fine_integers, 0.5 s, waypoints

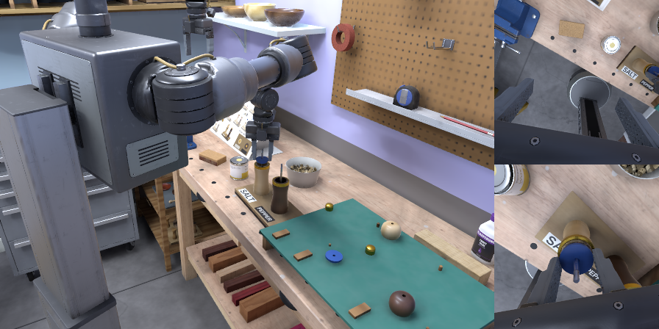R 559 -19 164, 0 0 -100, 58 -82 0, 43. L 555 290 468, 0 0 -100, 0 -100 0, 110. Base. Camera -319 -783 725, 65 61 -45, 69 -72 1
55927,-1916,16422,29919,9519,-47,4264,55493,29000,46765,31412,2,-3,11000,0,0,0

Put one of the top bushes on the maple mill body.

55931,-1887,14194,29924,9518,-11,3265,55464,28978,46780,31411,-2,1,11000,-1,-1,2
